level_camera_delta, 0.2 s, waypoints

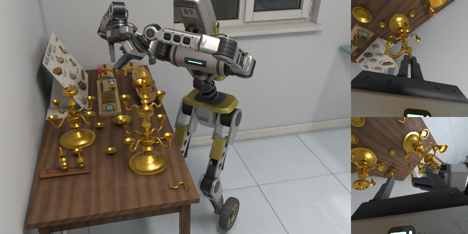R -234 545 1477, 8 85 -51, 88 -31 -37, 86. L -242 559 1412, -72 70 5, -47 -43 -77, 9. Base. Camera 1743, 0 50 87, 100 1 0

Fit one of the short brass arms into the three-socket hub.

R504512496499500501460 L500500500500500500491 B500500500
